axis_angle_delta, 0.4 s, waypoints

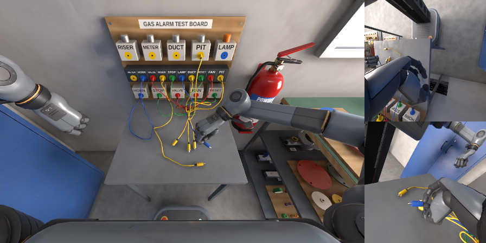R 404 -86 819, -12 19 -97, -37 90 22, 0, tips 16 39 108, 24 53 109, 6 44 68, -13 41 60. L 408 372 955, 62 30 -73, 44 63 64, 6, tips 18 -30 108, 25 -62 109, 6 -44 75, -13 -40 67. Base. Head 0 50. Camera 128 0 1281, 65 0 -76, 0 -100 0

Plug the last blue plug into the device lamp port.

right position: -3.8 -2.1 0.9; rotation: 0.14 0.74 0.66 0.2; thumb: 0.4 1.2 -0.7; index: -0.1 -1.2 -0.8; middle: 0.0 0.0 -0.2; ring: 0.0 0.1 -0.1
left position: 0.0 0.0 0.0; gripper: 0.7; thumb: 0.0 0.1 0.0; index: 0.0 0.0 0.0; middle: 0.0 0.0 -0.1; ring: 0.0 0.0 -0.1
base: 0.0 0.0 0.0
